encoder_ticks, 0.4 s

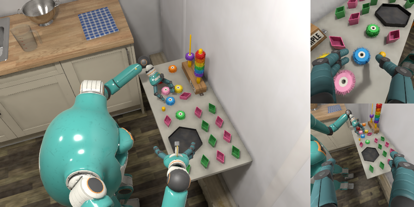R joints 61 66 -14 125 115 -71 74, 367 -80 360, 3 81 -58, 100 -5 -2, 126, tips 0 -75 146, 12 74 147, -12 74 147. L joints 4 36 39 102 -100 92 -150, 378 449 62, 50 -53 -68, -73 -68 -1, 64, tips 0 41 145, 12 -40 146, -12 -40 146. Torso joints 463. Base. Camera 319 -630 1349, -1 62 -78, 100 -7 -7
2747,2796,1883,3473,3360,1243,2893,126,0,-75,146,12,74,147,-12,74,147,2091,2456,2492,3211,913,3096,340,64,0,41,145,12,-40,146,-12,-40,146,463,0,0,2048

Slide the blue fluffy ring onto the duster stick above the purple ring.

2747,2796,1883,3473,3360,1243,2893,126,0,-75,146,12,74,147,-12,74,147,2095,2454,2483,3204,907,3091,335,64,0,41,145,12,-40,146,-12,-40,146,463,0,0,2048
